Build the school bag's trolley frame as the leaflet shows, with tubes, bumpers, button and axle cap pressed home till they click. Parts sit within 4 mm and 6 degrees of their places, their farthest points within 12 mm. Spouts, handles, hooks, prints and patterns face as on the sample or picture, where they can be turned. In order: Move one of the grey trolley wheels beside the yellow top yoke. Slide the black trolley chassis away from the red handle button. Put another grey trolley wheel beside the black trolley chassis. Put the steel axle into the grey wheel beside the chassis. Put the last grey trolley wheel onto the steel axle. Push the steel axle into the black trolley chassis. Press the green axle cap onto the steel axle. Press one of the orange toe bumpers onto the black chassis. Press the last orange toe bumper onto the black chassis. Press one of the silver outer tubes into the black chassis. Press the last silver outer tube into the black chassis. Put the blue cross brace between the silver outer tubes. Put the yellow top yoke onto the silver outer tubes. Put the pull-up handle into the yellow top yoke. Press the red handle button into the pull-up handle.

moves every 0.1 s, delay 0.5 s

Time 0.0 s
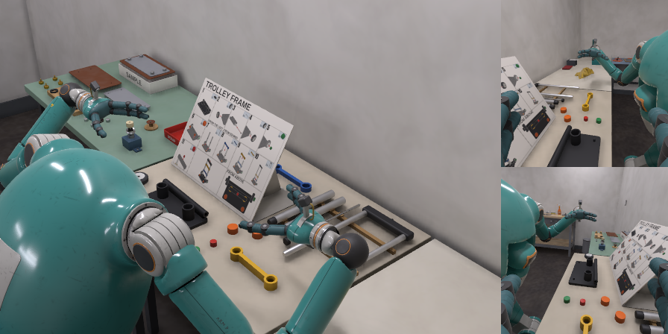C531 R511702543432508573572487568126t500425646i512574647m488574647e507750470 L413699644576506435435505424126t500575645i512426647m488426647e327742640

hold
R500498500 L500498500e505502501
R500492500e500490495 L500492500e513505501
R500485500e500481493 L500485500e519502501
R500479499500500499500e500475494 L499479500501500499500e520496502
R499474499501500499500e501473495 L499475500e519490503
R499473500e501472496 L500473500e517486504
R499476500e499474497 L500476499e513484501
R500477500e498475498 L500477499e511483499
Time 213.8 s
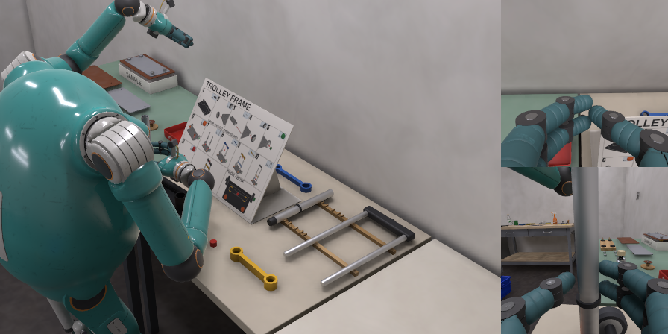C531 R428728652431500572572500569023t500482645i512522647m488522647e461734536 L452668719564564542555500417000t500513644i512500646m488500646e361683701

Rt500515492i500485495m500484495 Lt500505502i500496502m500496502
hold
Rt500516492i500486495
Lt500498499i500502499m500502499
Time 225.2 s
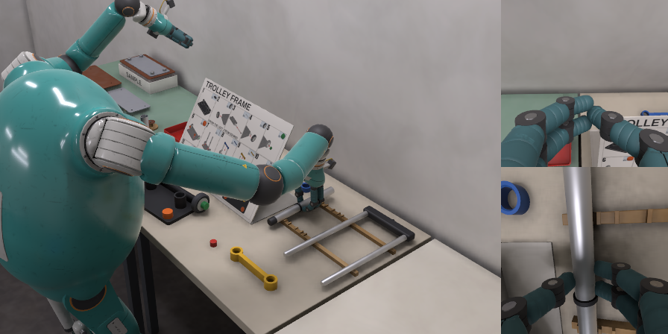C531 R540753624488598517560521422015t500483645i512516647m488516647e508691551 L452669719564564542555500417000t500512643i512500645m488500645e361683701

R484478478515490498500 Lt500504502i500497502m500497502
R484479478515490498500 Lt500505502i500496502m500496502
R484479478515489497500
R485480477515489497500 Lt500500499i500500499m500501500
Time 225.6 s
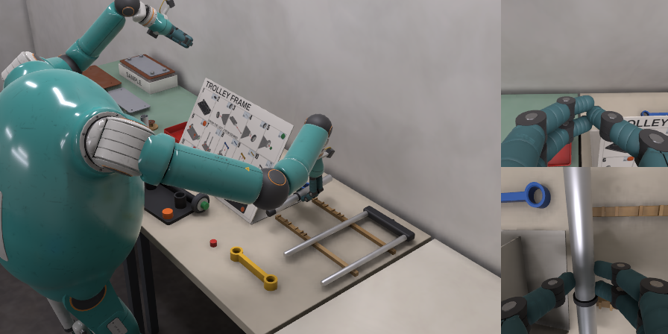C531 R537742621488596524564526427015t500483645i512516647m488516647e511690541 L452669719564564542555500417000t500510643i512502644m488502644e361683701

R484480479515490498500 Lt500493497i500506497m500506497
R482481482514490498500 Lt500488494i500509495m500509495
R480483486514490498500 Lt500490496
R478486491515490498500 Lt500497499i500502499m500502499
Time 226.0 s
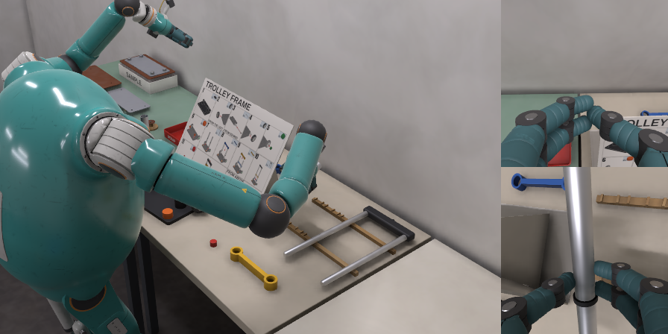C531 R530732611487589543575537445015t500483645i512516647m488516647e509691519 L452668719564564542555500417000t500512644i512500645m488500645e361683701

R475488496515490498500 Lt500504502i500497502m500497502
R471490501515490498500 Lt500505502i500496502m500496502
R469491505515490497500
R468493507515490497500 Lt500499500i500501500m500500499
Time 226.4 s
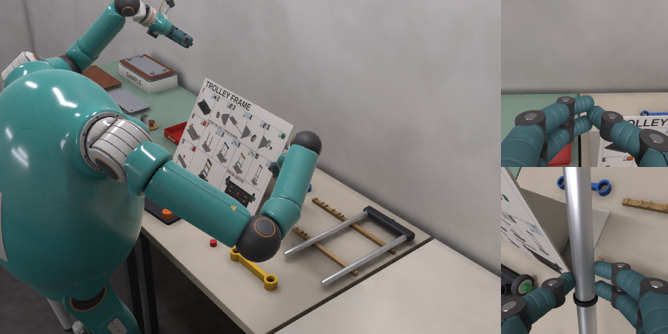C531 R522723602483579559584543467015t500483645i512516647m488516647e504692501 L452668719564564542555500417000t500510643i512502644m488502644e361683701

R468493508514490498500 Lt500493497i500506497m500506497
R468493509514490498500 Lt500488494i500509495m500509495
R468494509515489497500 Lt500490495i500508496
R469495510515489497500 Lt500497499i500502499m500502499
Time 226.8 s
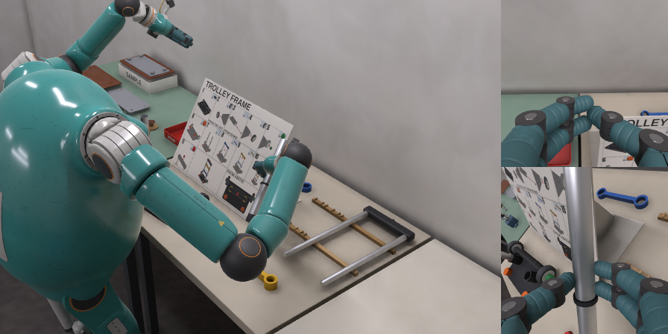C531 R511717600475564573589545490015t500483645i512516647m488516647e496696492 L452668719564564542555500417000t500512644i512500645m488500645e361683701

R471496511514490497500 Lt500504502i500497502m500497502
R472498513514490497500 Lt500505502i500496502m500496502
R474500514515490497500
R476501516515490498500 Lt500499500i500500499m500500501
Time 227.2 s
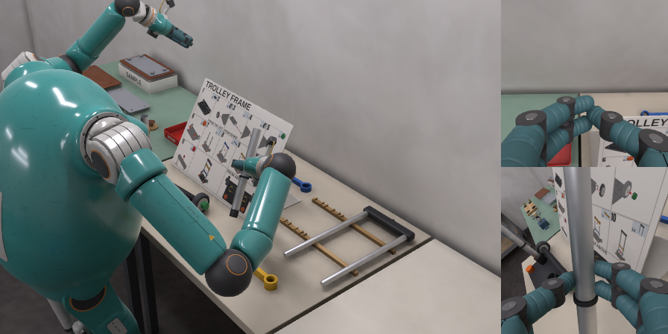C531 R497713604466548581590541514015t500483645i512516647m488516647e489705491 L452668719564564542555500417000t500510643i512502644m488502644e361683701

R477503517514489498500 Lt500492497i500506497m500505498
R477503517515489497500 Lt500488494i500509495m500509495
R478503517515490497500 Lt500490495
R478503517514490497500 Lt500497499i500502499m500503499
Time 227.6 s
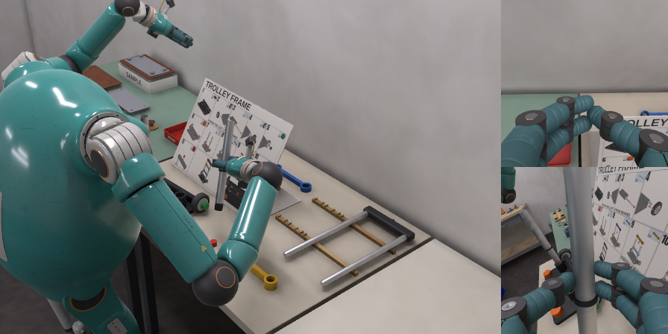C531 R483711609455532583588531536015t500483645i512516647m488516647e482714495 L452668719564564542555500417000t500512644i512500645m488500645e361683701

R480503516512491497500 Lt500505502i500497502m500497502
R484502513510493497500 Lt500505502
R490501508507495498500
Lt500499500i500501500m500500499
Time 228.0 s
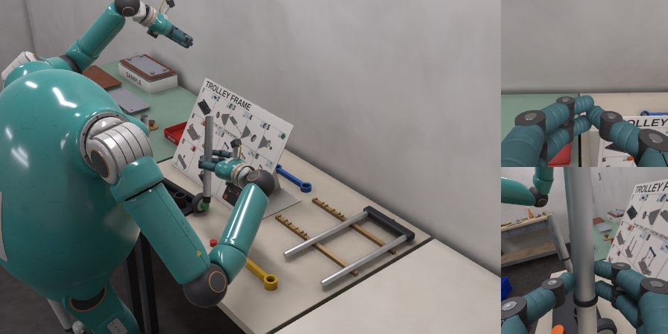C531 R473712616442514580581517555015t500483645i512516647m488516647e476723504 L452668719564564542555500417000t500510643i512502644m488501644e361683701

R500500501 Lt500493497i500505497m500505497
Lt500488494i500509495m500509495
R500500500 Lt500490495
R494500502 Lt500497499i500502499m500502499
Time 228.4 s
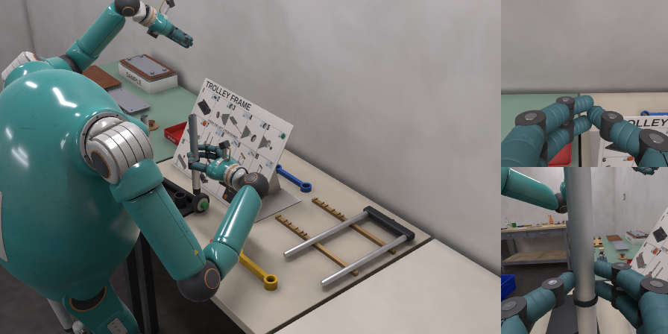C531 R464713622433502574574502567015t500483645i512516647m488516647e472728514 L452668719564564542555500417000t500512644i512500645m488500645e361683701

R483500505501500500500 Lt500504502i500497502m500497502
R476502508 Lt500505502i500496502m500496502
R474506508
R480509506 Lt500499500i500500499m500499500
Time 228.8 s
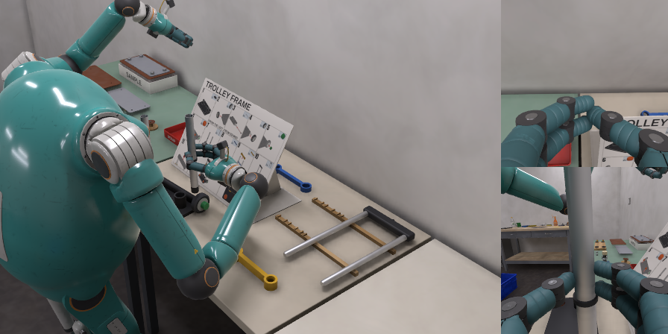C531 R463713623431500572572500569015t500483645i512516647m488516647e472729516 L452668719564564542555500417000t500510643i512502644m488502644e361683701

R491512503 Lt500492497i500505497m500505497
R498513501 Lt500487494i500509495m500509495
R500511500 Lt500490495
R500508500 Lt500497499i500502499m500503499
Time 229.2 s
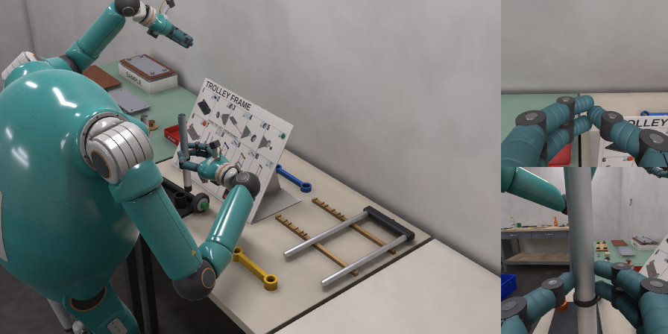C531 R457713625431500572572499569015t500483645i512516647m488516647e469730517 L452669719564564542555500417000t500512644i512500645m488500645e361683701

R500507500 Lt500505502i500497502m500497502
R500505500
Rt500520491i500482492m500482492
Lt500499500i500501500m500501500
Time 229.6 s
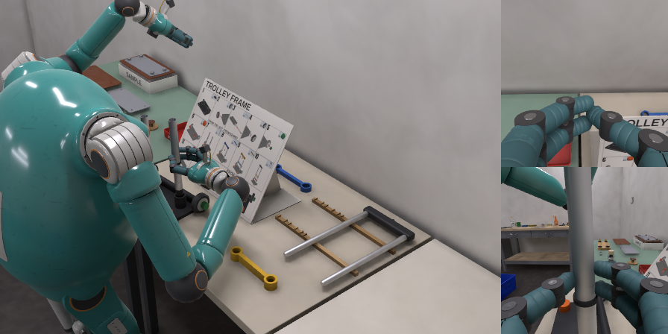C531 R451718627431500572572499569015t500483645i512516647m488516647e465732517 L452669719564564542555500417000t500510643i512501644m488501644e361683701

Lt500493497i500505497m500505497
Lt500488494i500509495m500509495
R500502500 Lt500490495
R500507500 Lt500495498i500504498m500504498
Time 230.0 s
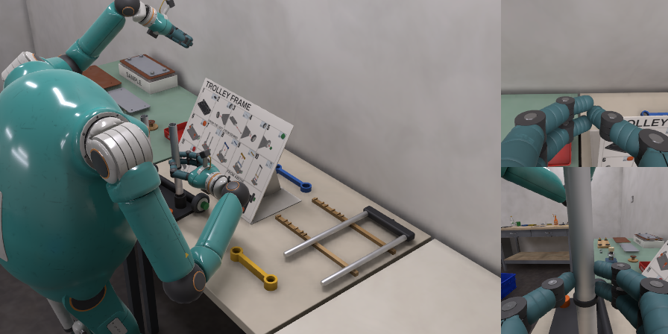C531 R451721627431500573573500569015t500483645i512516647m488516647e464733517 L452668719564564542555500417000t500512644i512500645m488500645e361683701

R500512500 Lt500502501i500498501m500498501
R500514500 Lt500505502i500496502m500496502
R499512500
R499507500 Lt500502501i500498501m500498501
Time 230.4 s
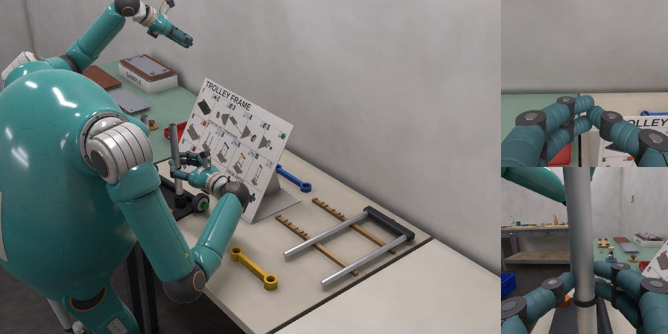C531 R451721627431500572572500569015t500483645i512515646m488516647e464733517 L452668719564564542555500417000t500510643i512502644m488502644e361683701

Lt500495498i500504498m500504498
R500501499500500500500 Lt500488495i500509496m500509496
Li500509496m500509496
Lt500492496i500506497m500506497
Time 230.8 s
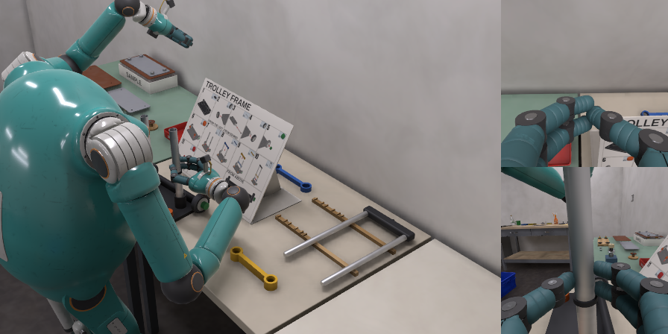C531 R451726627431500573573499569015t500483645i512515646m488516647e463733517 L452669719564564542555500417000t500511643i512501644m488501644e361683701

Rt500514495i500489496m500488496 Lt500499500i500501500m500501500
Rt500503499i500497499m500497499 Lt500505502i500496502m500496502
Rt500499500i500501500m500501500
Rt500498500i500502500m500502500
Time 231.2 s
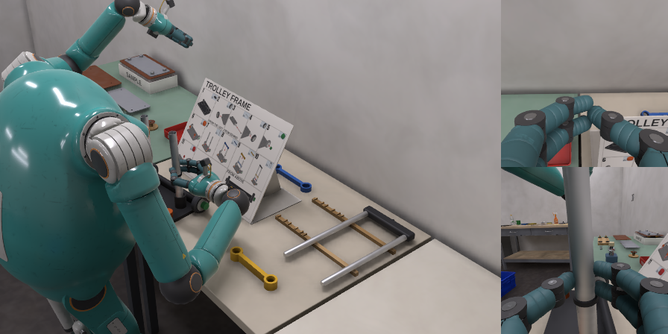C531 R451727627431499572573499569015t500483645i512515646m488516647e462733517 L452668719564564542555500417000t500510643i512501644m488501644e361683701

Rt500497500i500503500m500503500 Lt500498499i500501499m500501499
Rt500495500i500505500m500505500 Lt500491496i500507496m500507496
Rt500493500i500508500m500508500 Lt500488494i500509495m500509495
Rm500506500 Lt500491496
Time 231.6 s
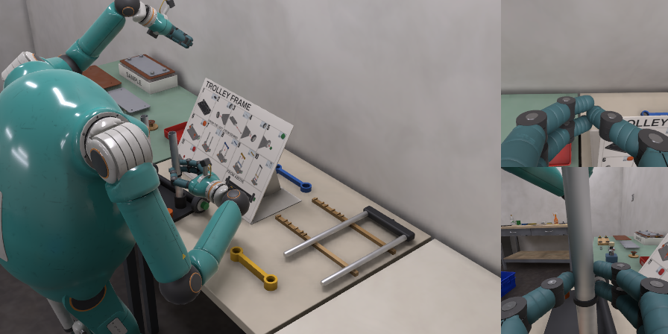C531 R451728627431499573573499569017t500482646i512516647m488517647e462733517 L452669719564564542555500417000t500511644i512500645m488500645e361683701

Ri500504500 Lt500499500i500501500m500501500
Lt500505502i500496502m500496502
hold
hold
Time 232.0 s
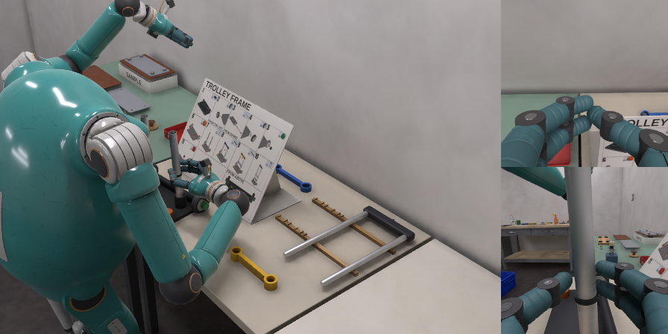C531 R451728627431499572572499569025t500478646i512520647m488521647e462733517 L452669719564564542555500417000t500510643i512501644m488501644e361683701

R500496501 Lt500498499i500502499m500502499
R501485501 Lt500491497i500507497m500507497
R501472500 Lt500488495i500509495m500509495
R500462499 Lt500491496i500507496m500507496
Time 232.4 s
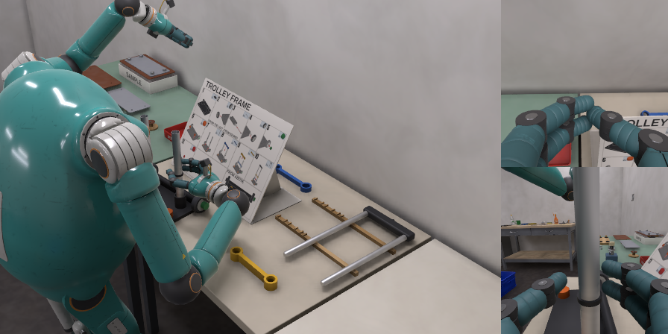C531 R451728627431499573573499569035t500474646i512525647m488525647e462733517 L452668719564564542555500417000t500511643i512500645m488500645e361683701

R500457499 Lt500499499i500501499m500501499
R501455500 Lt500505502i500496502m500496502
R501455500
R499457499e514494508
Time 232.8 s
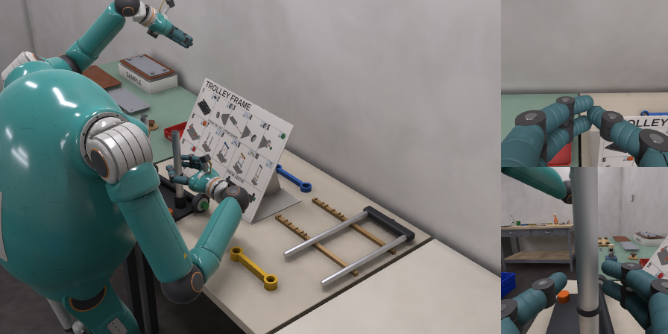C531 R451723627431499573573499569035t500473646i512525647m488525647e463733517 L452668719564564542555500417000t500510643i512501644m488501644e361683701

R495464497e510495506 Lt500498499i500502499m500502499
R487480494501501501500e501499498 Lt500491496i500507497m500507497
R482497492 Lt500488494i500509495m500509495
R485505493 Lt500491496i500507496m500507496
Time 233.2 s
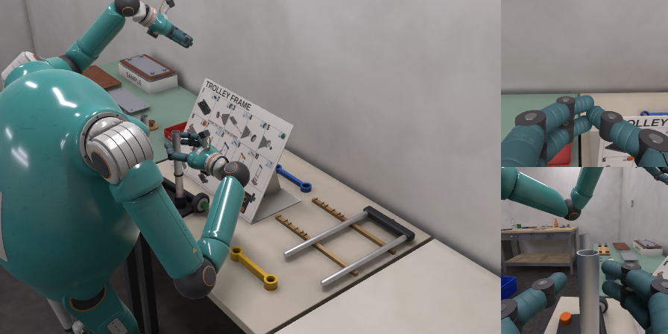C531 R451704627431500572572499569035t500473646i512525647m488526647e470730518 L452668719564564542555500417000t500511643i512500645m488500645e361683701

R491506496 Lt500499499i500501499m500501499
Lt500505502i500496502m500496502
R499502500
hold
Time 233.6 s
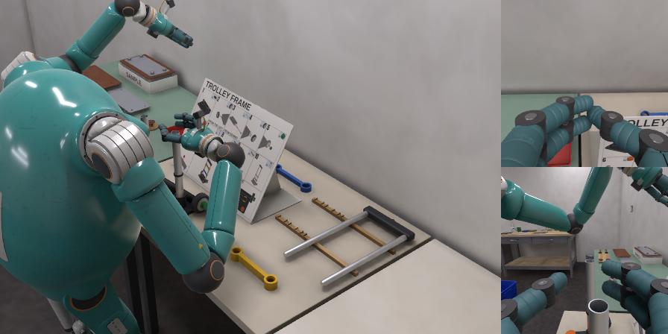C531 R448692625432499573573500568035t500473646i512525647m488526647e475728520 L452669719564565542555500417000t500510643i512501644m488501644e361683701

Lt500498499i500502499m500502499
R500501500 Lt500491497i500507497m500507497
R500504500 Lt500488495i500509495m500509495
R500507500 Lt500491496i500507496m500507496
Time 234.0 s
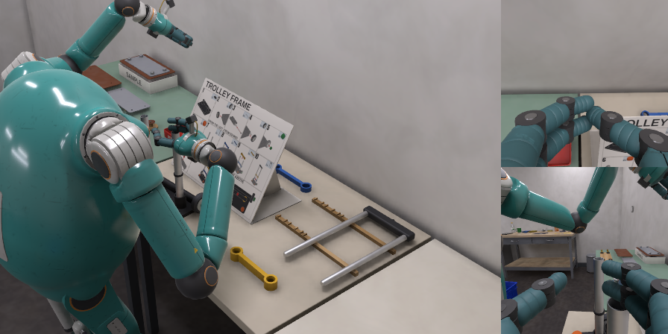C531 R444694624432499573573499568035t500473646i512525647m488526647e471729517 L452668719564564542555500417000t500511643i512500645m488500645e361683701

R500508500 Lt500499499i500501499m500501499
R500510500 Lt500505502i500496502m500496502
R501512500 Li500497502m500497502
R501513500m500499499
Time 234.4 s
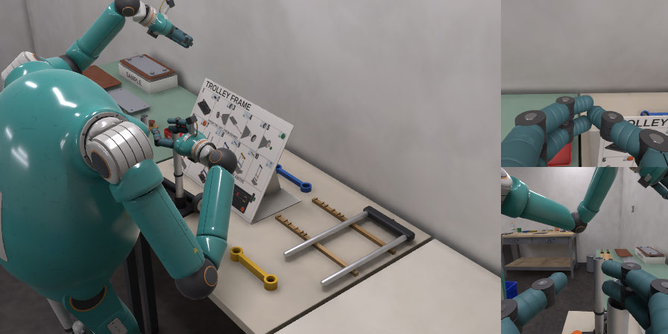C531 R444695624432499573573499568035t500473646i512525647m488526647e471729517 L452668719564564542555500417000t500510643i512501644m488501644e361683701

R501513500 Lt500498499i500502499m500502499
Lt500491496i500507496m500507496
Lt500488494i500509495m500509495
Lt500491496
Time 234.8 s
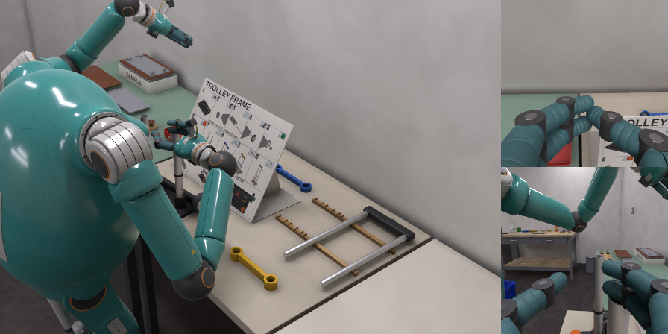C531 R444696624432498573573497568035t500473646i512525647m488526647e470730516 L452668719564564542555500417000t500511643i512500645m488500645e361683701

R502513501m500497500 Lt500499500i500501500m500501500
R502515501 Lt500505502i500496502m500496502
R502516500
R502516500m500497499
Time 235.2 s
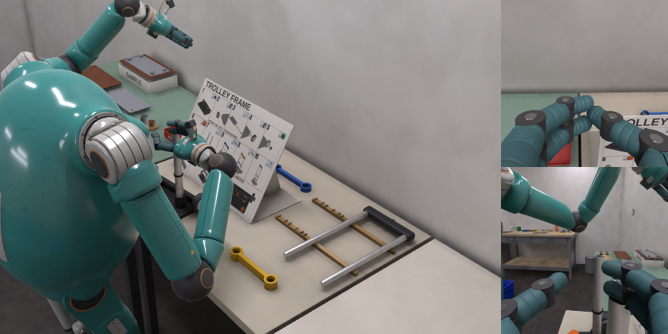C531 R444696623432497573573495568036t500473646i512525647m488527647e469730516 L451669719564565542555500417000t500510643i512501644m488501644e361683701

R502516501m500496499 Lt500498499i500502499m500502499
Lt500491497i500507497m500507497
Lt500488495i500509495m500509495
R502514500m500495499 Lt500491496i500507496m500507496
R502505500 Lt500499499i500501499m500501499
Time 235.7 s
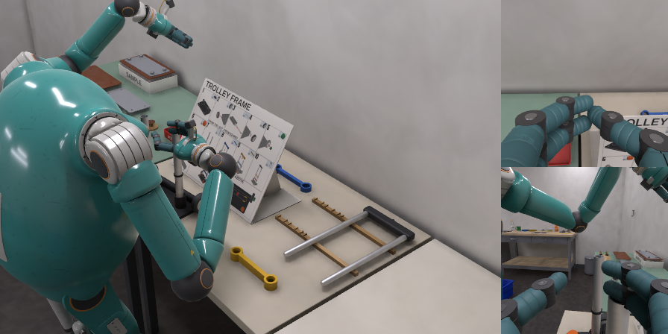C531 R444697623432497573573494568036t500473646i512525647m488527647e469730516 L451669719564564542555500417000t500512644i512500645m488500645e361683701

R503497501 Lt500505502i500496502m500496502
R506490503
R510487504
R516492506m500501501 Lt500498499i500502499m500502499
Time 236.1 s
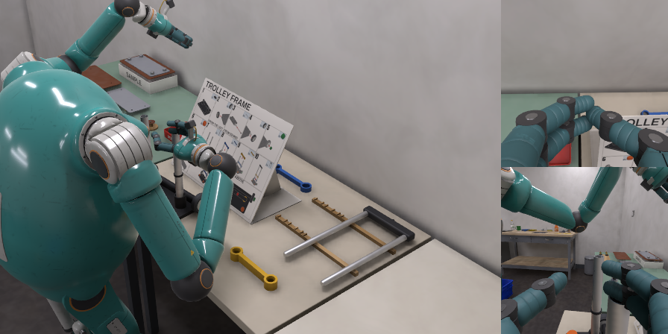C531 R444697623432497573573494568035t500473646i512525647m488527647e469730516 L451669719564565542555500417000t500509643i512502644m488502644e361684701

R518505508m500503501 Lt500491496i500507497m500507497
R511523506 Lt500488494i500509495m500509495
R504538503 Lt500491496i500507496m500507496
R500544501 Lt500499499i500501499m500501499
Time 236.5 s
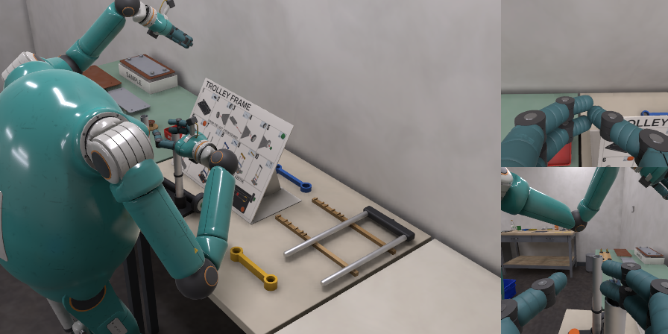C531 R445695624431499573573498568033t500473646i512525647m488523646e472729517 L452669719564564542555500417000t500512644i512500645m488500645e361683701

R499545500 Lt500505502i500496502m500496502
R499546501499499499500
R500543501
R500534500 Lt500498499i500502499m500502499
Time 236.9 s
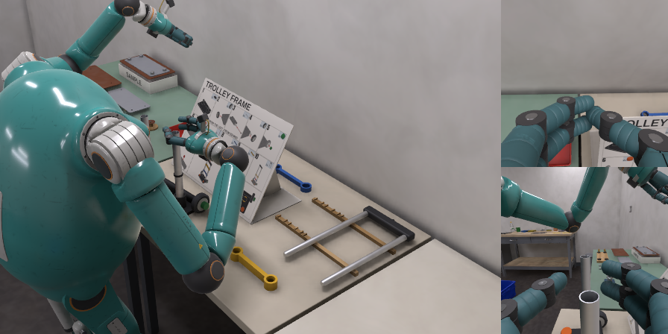C531 R451697627432499573573499568034t500473646i512525647m488524647e474729520 L452668719564564542555500417000t500509643i512502644m488502644e361683701

R499526500 Lt500491497i500507497m500507497
R499514500 Lt500488495i500509495m500509495
Lt500491496i500507496m500507496
Lt500499499i500501499m500501499
